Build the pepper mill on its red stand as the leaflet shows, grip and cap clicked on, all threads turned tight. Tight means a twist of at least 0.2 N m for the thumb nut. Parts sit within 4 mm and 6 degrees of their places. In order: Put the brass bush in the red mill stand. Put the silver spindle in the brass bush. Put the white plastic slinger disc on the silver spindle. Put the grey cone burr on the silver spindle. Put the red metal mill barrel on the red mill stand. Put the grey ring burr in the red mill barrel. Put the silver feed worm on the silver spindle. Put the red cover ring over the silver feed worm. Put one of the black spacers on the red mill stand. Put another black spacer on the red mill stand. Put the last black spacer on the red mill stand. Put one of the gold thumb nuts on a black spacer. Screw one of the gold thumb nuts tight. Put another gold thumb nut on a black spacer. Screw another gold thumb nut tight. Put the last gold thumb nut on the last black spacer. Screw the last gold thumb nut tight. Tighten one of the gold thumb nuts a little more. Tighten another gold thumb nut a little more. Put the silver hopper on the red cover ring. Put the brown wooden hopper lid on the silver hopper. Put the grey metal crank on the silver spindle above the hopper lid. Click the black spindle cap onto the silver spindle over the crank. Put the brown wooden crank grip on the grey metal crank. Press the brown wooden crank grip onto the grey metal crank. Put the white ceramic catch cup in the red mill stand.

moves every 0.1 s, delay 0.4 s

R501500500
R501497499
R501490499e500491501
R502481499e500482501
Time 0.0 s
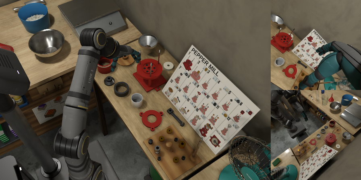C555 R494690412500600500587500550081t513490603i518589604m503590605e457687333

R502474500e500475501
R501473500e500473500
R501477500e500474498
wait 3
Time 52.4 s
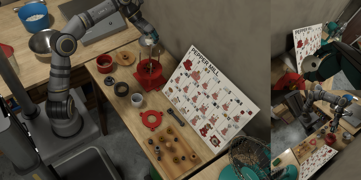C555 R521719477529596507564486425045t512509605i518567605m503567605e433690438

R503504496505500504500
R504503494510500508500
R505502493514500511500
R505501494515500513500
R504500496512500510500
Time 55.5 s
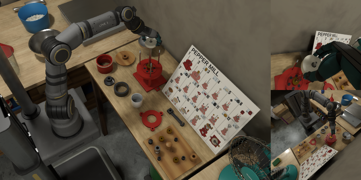C555 R522724476508596525595500470045t513509605i518567605m503567605e432680419

R500505500499525500500
R500505500499525501500i498481496m502487497
R500504500500523501500
R501501500500517500500
hold
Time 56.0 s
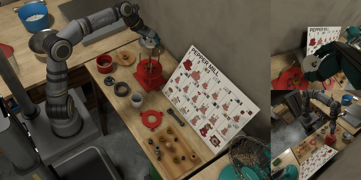C555 R522724476515596522584500446045t513509605i518567605m503567605e432683426

hold
hold
hold
R500504499501500499500
R500509499503500497500
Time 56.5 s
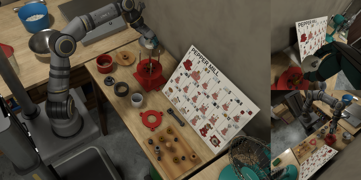C555 R522725476520596517565500424046t512509605i518567605m504567605e433688435

R500513498503500496500
R500514498504500496500
R500510499
hold
hold
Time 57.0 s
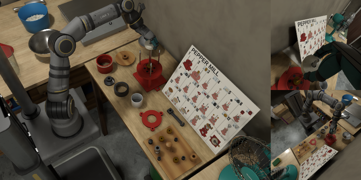C555 R522727476521596518565499424046t512509605i518567605m504567605e433688435

hold
hold
R501511499500494500500
R502522498500488500500t503532492
R502535498500483500500
R502543499500481500500
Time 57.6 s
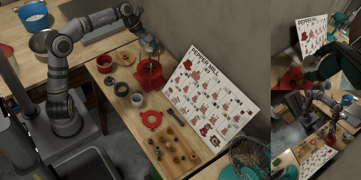C555 R522730476525595521565500424046t512509605i518567605m504567605e431687434

R501548500500480500500
R501550500500480500500
R501548499501480500500
R501546499501480500500
R501538500501480500500
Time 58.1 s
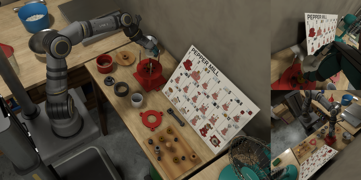C555 R522742476521595525578499437045t513509605i518567605m504567605e430685431

R501530499500482500500
R501518499500487500500
R501509499
hold
hold
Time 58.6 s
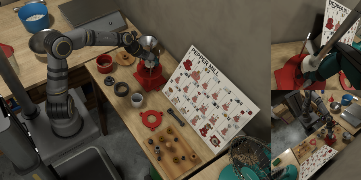C555 R522760476513595530592500461045t513509605i518567605m504567605e431684430

hold
Rt500532492
Rt500524496i499486498m500491498
Rt500508500i499495500m500497500
Rt500499500i500501500m500501500
Rt500499500i500501500
Rt500499500i500502500m501502500
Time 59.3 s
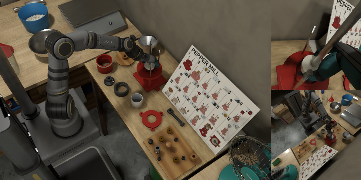C555 R522763476510595531595499470046t514509605i518567605m504567605e433684430

Rt500499500i500502500m500502500
Rt500495500i500505500m500506500
Rt499492499i500509500m499510500
Rt499494500i500507500m499508501
Rt499498500m499504500
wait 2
R501498499
